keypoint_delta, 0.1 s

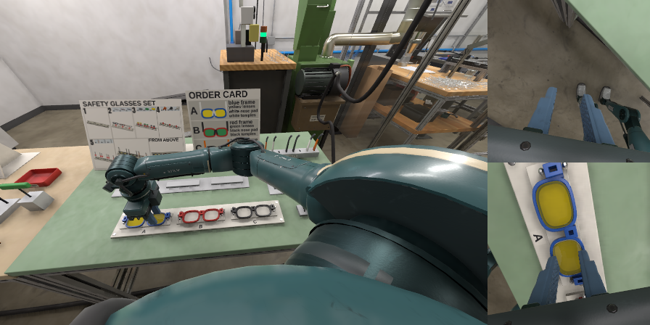R -291 485 277, -2 100 -1, -9 1 100, 27. L -525 394 43, 0 100 1, 82 0 57, 32. Base. Head -40 42. Camera 525, 0 67 74, 100 0 0

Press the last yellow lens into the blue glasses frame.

R500504500500500500500500500 B500500500
